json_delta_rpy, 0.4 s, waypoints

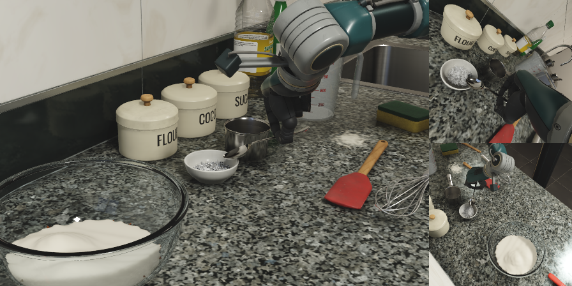R 463 -496 66, -13 -8 -99, -5 -100 9, 0, tips 18 37 106, 19 53 108, 7 45 63, -10 42 56, -22 41 51. Camera 747 263 391, -21 -90 -38, -98 22 2

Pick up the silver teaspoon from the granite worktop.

{"arm": {"position": {"x": 25.0, "y": -3.8, "z": 10.9}, "rotation": {"roll": 2.0, "pitch": 12.3, "yaw": -9.3}, "thumb": {"thumb_x": 0.6, "thumb_y": 4.9, "thumb_z": -2.6}, "index": {"index_x": 0.8, "index_y": -4.5, "index_z": -2.5}, "middle": {"middle_x": 0.0, "middle_y": 0.0, "middle_z": -0.1}, "ring": {"ring_x": -0.2, "ring_y": 0.3, "ring_z": -0.3}, "little": {"little_x": 0.7, "little_y": 0.0, "little_z": 0.6}}}
